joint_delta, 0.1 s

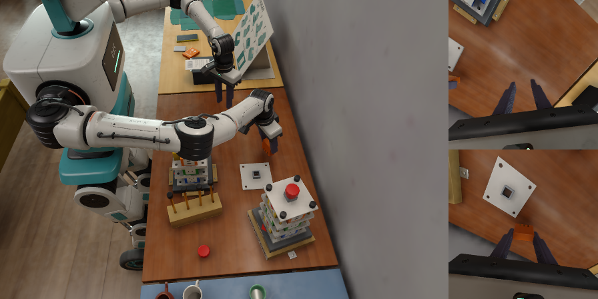R joints 85 12 -107 62 -94 59 29, 610 -53 71, 23 10 -97, -41 91 0, 51. L joints 85 36 -98 99 -96 80 -73, 460 150 109, 0 0 -100, -69 72 0, 41. Torso joints 386. Base. Camera 391 -721 931, 5 61 -79, 100 -9 -1

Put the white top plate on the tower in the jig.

R559565474668478518650495 L500500500500499500500500 B500500500
